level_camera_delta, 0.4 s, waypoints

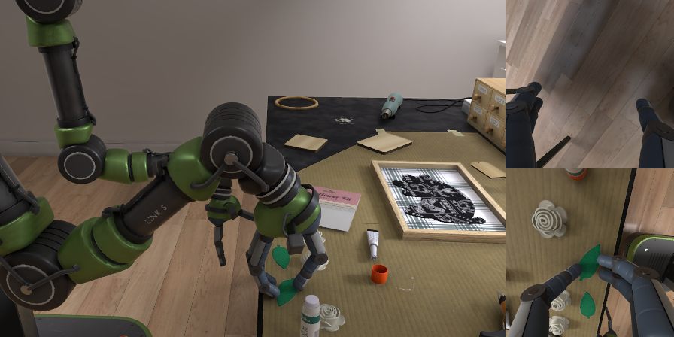R 49 416 522, 1 100 0, -99 1 -15, 21, tips 0 -19 146, 12 19 146, -12 19 146. L -18 674 998, 49 86 -13, -82 41 -41, 126, tips 0 75 145, 12 -74 147, -12 -74 147. Camera 1187, 0 41 91, 100 0 0

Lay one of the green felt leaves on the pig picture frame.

R494505499500500500487t500508500i500493500m500494500 L500500500500500500500
